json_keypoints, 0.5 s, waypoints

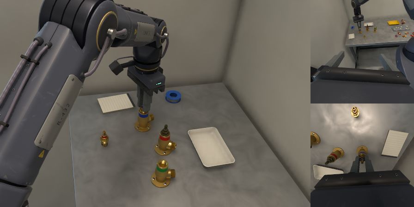R 530 -498 82, 0 0 -100, 89 45 0, 16. L 427 34 307, 12 -84 -52, -99 -4 -16, 110. Camera -165 -389 644, 77 -16 -62, -14 -99 7
{"right": {"points": [530.0, -498.1, 202.3, 513.8, -505.8, 82.3, 545.7, -489.5, 82.3]}, "left": {"points": [412.5, 135.8, 369.3, 363.2, 31.6, 296.1, 491.4, 37.4, 317.0]}}

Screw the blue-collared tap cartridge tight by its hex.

{"right": {"points": [530.6, -499.5, 202.1, 522.3, -493.3, 82.1, 538.0, -505.6, 82.1]}, "left": {"points": [412.5, 135.7, 369.2, 363.2, 31.6, 296.1, 491.3, 37.3, 317.1]}}
